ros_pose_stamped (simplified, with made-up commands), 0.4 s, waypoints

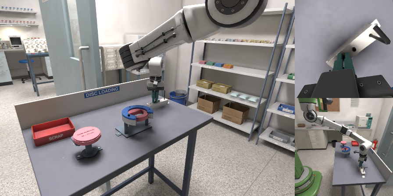R 832 -229 47, 0 0 -100, -53 -85 0, 8. Base. Camera 123 438 441, 71 -61 -36, -64 -76 2
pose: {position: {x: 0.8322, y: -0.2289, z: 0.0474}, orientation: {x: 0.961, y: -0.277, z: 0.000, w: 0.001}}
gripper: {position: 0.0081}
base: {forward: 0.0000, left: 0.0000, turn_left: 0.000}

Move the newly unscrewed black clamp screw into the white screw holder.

pose: {position: {x: 0.8330, y: -0.2291, z: 0.0477}, orientation: {x: 0.961, y: -0.276, z: 0.001, w: 0.001}}
gripper: {position: 0.0221}
